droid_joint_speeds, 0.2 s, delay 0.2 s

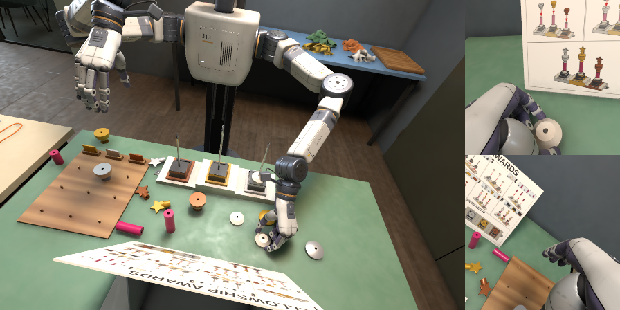R joints 96 35 -64 92 -115 97 -130, 617 -160 1111, 0 0 -100, 100 0 0, 96, tips 15 -12 123, 21 106 124, 4 106 125, -13 107 122, -28 104 102. L joints 85 42 -110 70 56 -31 94, 745 278 795, 23 -39 -89, -87 -50 0, 26, tips 16 -16 124, 15 -71 125, 6 -43 71, -10 -40 63, -21 -39 57. Torso joints 613. Base. Camera 1067 156 1417, -72 -2 -69, -14 98 12

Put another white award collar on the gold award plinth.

[0.00, -0.02, -0.01, -0.03, -0.01, -0.01, -0.01, 0.00, 0.000, 0.000, 0.000, 0.000, 0.000, 0.000, 0.000, 0.000, 0.000, 0.000, 0.000, 0.000, 0.000, 0.000, 0.000, 0.33, 0.27, 0.04, 0.57, 0.37, -0.12, -0.55, 0.88, -0.001, 0.012, 0.003, -0.001, -0.013, 0.005, 0.000, 0.000, -0.014, 0.000, 0.000, -0.009, -0.001, 0.000, -0.007, -0.001, 0.000, 0.000, 0.00]
